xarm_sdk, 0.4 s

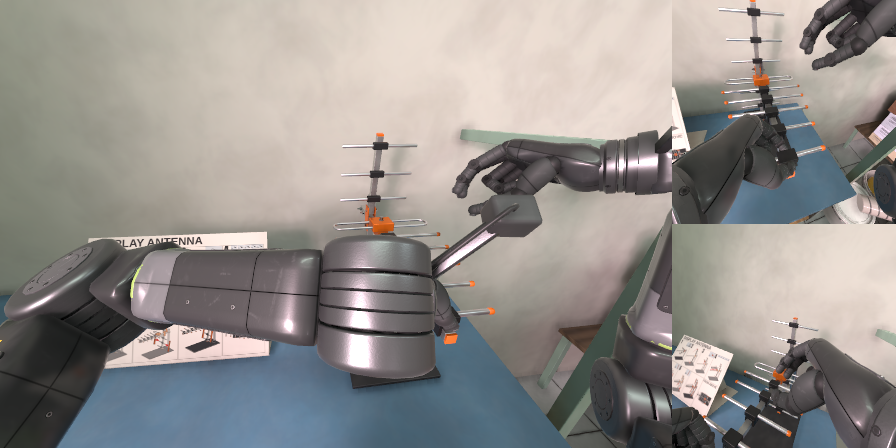R 487 -222 423, 26 64 -72, 86 18 47, 24, tips 15 28 124, 24 66 125, 6 66 125, -10 40 66, -22 39 59. L 386 -160 293, 8 -63 -77, -100 -9 -3, 5, tips 16 -34 124, 16 -63 125, 6 -45 64, -10 -43 57, -21 -41 52. Base. Head -2 17. Camera 149 -5 535, 91 -4 -41, -4 -100 0
right.set_servo_cartesian([486.9, -222.2, 423.0, 146.9, -30.6, 120.2])
right.set_gripper_position(209)
right.move_thumb(14.9, 27.6, 124.5)
right.move_index(23.7, 66.2, 125.4)
right.move_middle(6.2, 66.0, 125.3)
right.move_ring(-9.9, 40.2, 65.9)
right.move_little(-21.6, 38.9, 59.0)
left.set_servo_cartesian([386.2, -160.0, 293.4, -177.8, -39.7, -86.1])
left.set_gripper_position(47)
left.move_thumb(16.0, -33.6, 123.7)
left.move_index(15.7, -63.3, 124.9)
left.move_middle(6.5, -44.5, 63.8)
left.move_ring(-9.8, -42.6, 56.5)
left.move_little(-21.4, -41.4, 51.8)
base.move(0.0, 0.0, 0.0)
head.move(-2.3, 17.2)

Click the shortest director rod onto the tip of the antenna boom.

right.set_servo_cartesian([486.9, -222.5, 422.8, 147.0, -30.6, 120.2])
right.move_thumb(15.1, 27.1, 124.2)
right.move_middle(6.2, 65.8, 125.2)
right.move_ring(-9.9, 40.4, 65.1)
right.move_little(-21.4, 39.2, 58.7)
left.set_servo_cartesian([386.5, -159.6, 273.5, -178.3, -39.1, -85.6])
left.set_gripper_position(0)
left.move_thumb(21.3, -75.8, 99.3)
left.move_index(24.6, -21.0, 99.3)
left.move_middle(6.5, -44.5, 62.8)
left.move_ring(-10.8, -43.6, 55.5)
left.move_little(-21.4, -41.4, 50.8)
base.move(0.0, 0.1, 0.0)
